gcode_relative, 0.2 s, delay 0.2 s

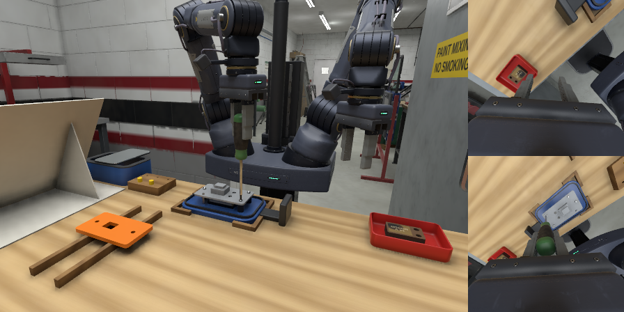R 454 57 1087, -2 1 -100, -55 -84 0, 29. L 366 291 1032, 0 0 -100, -77 -64 0, 52. Base. Camera 982 274 1198, -88 -39 -28, -41 91 1

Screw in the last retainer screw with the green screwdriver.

T1 G91 G1 X0.6 Y-0.4 Z33.7 A-0.1 B0.0 C5.8 S0.0
T2 G91 G1 X1.9 Y-32.2 Z3.8 A2.1 B-8.3 C-12.7 S51.9
